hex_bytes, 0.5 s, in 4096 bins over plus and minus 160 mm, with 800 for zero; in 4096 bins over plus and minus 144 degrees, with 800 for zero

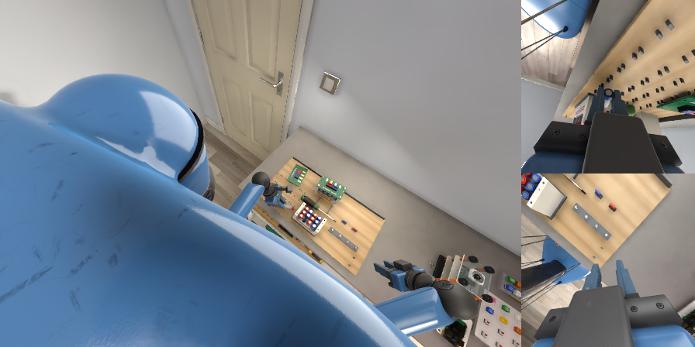R 445 718 6, -6 95 31, 98 0 18, 30. L 107 829 280, 47 87 -15, 32 -1 95, 17. Base. Camera 874, 0 88 48, 100 0 0

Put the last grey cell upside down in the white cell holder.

800800800800800800AF85D67CC5457B983F8C1FFF800800800
